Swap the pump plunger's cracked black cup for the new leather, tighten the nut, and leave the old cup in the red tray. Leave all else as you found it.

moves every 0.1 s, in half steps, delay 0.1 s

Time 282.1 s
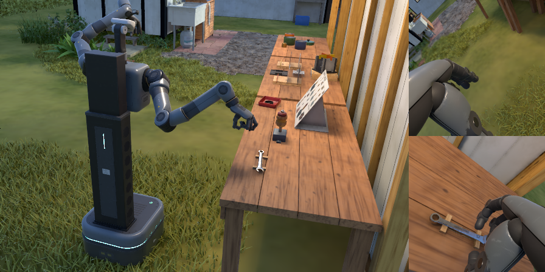C524 R548685677500600500592500462021t517521608i526572609m506544575r487540567e454687705 L385618924501600500469500405096t517513622i529394623m506393625r482393621e307623872

done
